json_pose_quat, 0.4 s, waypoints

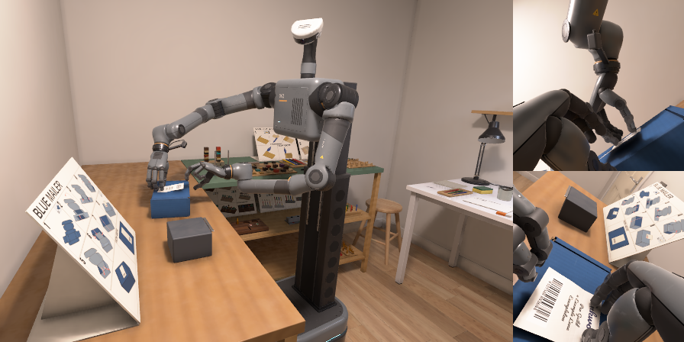R 634 -148 93, 1 -1 -100, 49 87 0, 30, tips 17 23 123, 26 70 125, 6 70 125, -15 70 121. L 521 -112 108, 78 -14 -61, -60 11 -79, 39, tips 16 -14 125, 26 -70 124, 6 -70 125, -13 -40 67. Base. Camera 864 990 452, -49 -83 -25, -87 50 4
{"right": {"position": [0.634, -0.148, 0.093], "rotation": [0.003, 0.251, 0.968, -0.003], "gripper": 0.030, "thumb": [0.017, 0.023, 0.123], "index": [0.026, 0.070, 0.125], "middle": [0.006, 0.070, 0.125], "ring": [-0.015, 0.070, 0.121]}, "left": {"position": [0.521, -0.112, 0.108], "rotation": [0.282, -0.574, 0.690, -0.338], "gripper": 0.039, "thumb": [0.016, -0.014, 0.125], "index": [0.026, -0.070, 0.124], "middle": [0.006, -0.070, 0.125], "ring": [-0.013, -0.040, 0.067]}, "base": [0.000, 0.000, 0.000]}

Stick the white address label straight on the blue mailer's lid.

{"right": {"position": [0.633, -0.150, 0.081], "rotation": [0.000, 0.252, 0.968, -0.012], "thumb": [0.017, 0.023, 0.124], "index": [0.026, 0.070, 0.124]}, "left": {"position": [0.517, -0.051, 0.125], "rotation": [0.264, -0.537, 0.720, -0.353], "gripper": 0.030, "thumb": [0.017, -0.023, 0.124], "index": [0.025, -0.070, 0.124], "middle": [0.006, -0.071, 0.125]}, "base": [0.000, 0.000, 0.001]}
